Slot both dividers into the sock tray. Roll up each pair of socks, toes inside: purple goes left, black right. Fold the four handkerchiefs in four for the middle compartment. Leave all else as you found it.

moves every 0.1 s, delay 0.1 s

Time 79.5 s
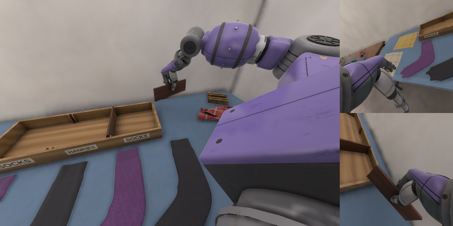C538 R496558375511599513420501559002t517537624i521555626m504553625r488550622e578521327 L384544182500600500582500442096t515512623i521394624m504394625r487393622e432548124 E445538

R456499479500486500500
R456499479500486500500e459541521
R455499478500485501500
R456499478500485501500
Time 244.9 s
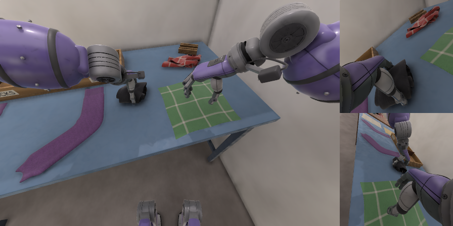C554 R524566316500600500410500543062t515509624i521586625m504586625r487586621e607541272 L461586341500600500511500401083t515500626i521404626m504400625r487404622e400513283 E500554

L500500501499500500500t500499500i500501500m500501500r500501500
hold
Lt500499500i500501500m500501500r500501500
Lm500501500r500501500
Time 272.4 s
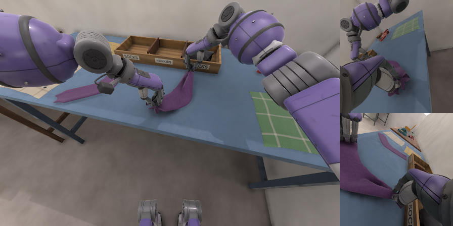C554 R527575373500600500406500534000t517542622i520558625m504556625r488552622e570538298 L485575319500600500407500463000t517456622i521442625m504446624r488448622e396516279 E500554

R502476492500502500500r500499500 L502476492500498500500
R502475492500502500500 L502475493500498500500
R503477492499502500500e510489497 L502477493499498500500
R502480493499502500500 L502480494499498500500
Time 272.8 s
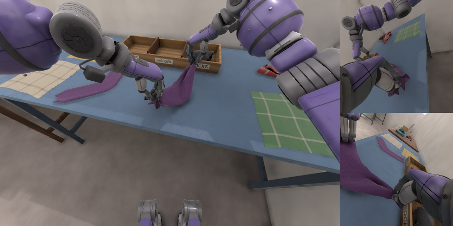C554 R527564369501600500407500537000t516542622i520558625m504556625r488552622e575534297 L486564315500600500408500460000t517457622i522442625m504446624r488448622e395510277 E500554

R502485494 L501485495
R501490496500501500500 L500490496500499500500
R501494498 L500494499
hold
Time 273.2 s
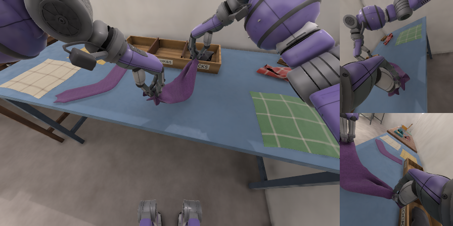C554 R528558367501600500408501539000t516542622i520558625m504556625r488551622e577533296 L486558313500600500409500458000t517457622i522442625m504446624r488448622e395508277 E500554

hold
hold
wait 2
B501502500
B502505500
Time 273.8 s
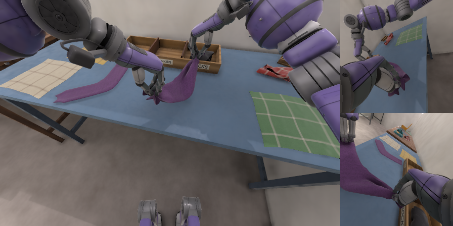C554 R528558367501600500408501539000t516542622i520558625m504556625r488551622e577533296 L486558314500600500409500458000t517457622i522442625m504446624r488448622e395508277 E500554

B502508500
B503512500
B504515500
B506518500
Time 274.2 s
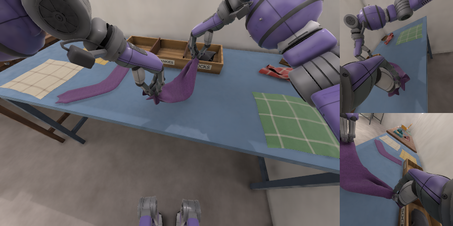C554 R528558367500600500408501539000t516542622i520558625m504556625r488551622e576533297 L486558314500600500409500458000t517457622i522442625m504446624r488448622e394508277 E500554

B507521500
L500500500 B507524500
B508527500
B509530500
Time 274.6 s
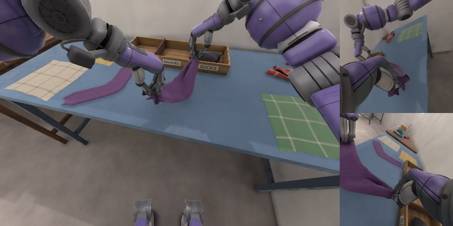C554 R528558367501600500408501539000t516542622i520558625m504556625r488551622e577533296 L486558313500600500409500458000t517457622i522442625m504446624r488448622e395508277 E500554

B509531500
B510534500
B511535500
B511536500
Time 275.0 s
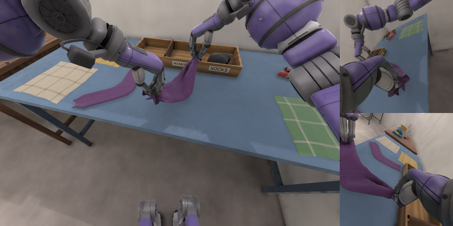C554 R528558367501600500408501539000t516542622i520558625m504556625r488551622e575533297 L486558313500600500409500458000t517457622i522442625m504446624r488448622e393508277 E500554

B511537500
B511538499
B511538499
B512539500
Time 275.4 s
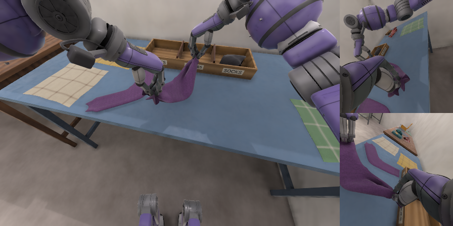C554 R528558367501600500408501539000t516542622i520558625m504556625r488551622e577533296 L486558313500600500409500458000t517457622i522442625m504446624r488448622e395508277 E500554

B512539500
B511538500
B511537500
B511537500
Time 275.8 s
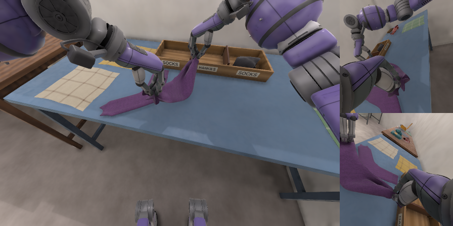C554 R528558367501600500408501539000t516542622i520558625m504556625r488551622e575533297 L486558313500600500409500458000t517457622i522442625m504446624r488448622e393508277 E500554

B510535500
B510533500
B509531500
B509529500
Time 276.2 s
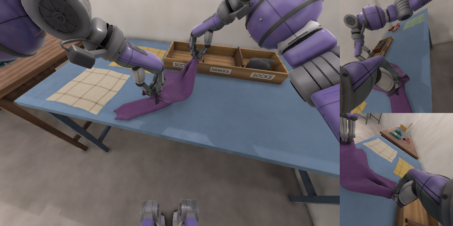C554 R528558367501600500408501539000t516542622i520558625m504556625r488551622e575533297 L487558313500600500409500458000t517457622i522442625m504446624r488448622e393508277 E500554

B508526500
B507523500
R501500500 B506521500
B505518500
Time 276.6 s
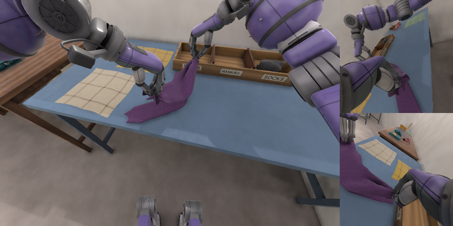C554 R528558367501600500408501539000t516542622i520558625m504556625r488551622e576533296 L486558313500600500409500458000t517457622i522442625m504446624r488448622e394508277 E500554

B504515500
B503511500
B503507500
B502504500
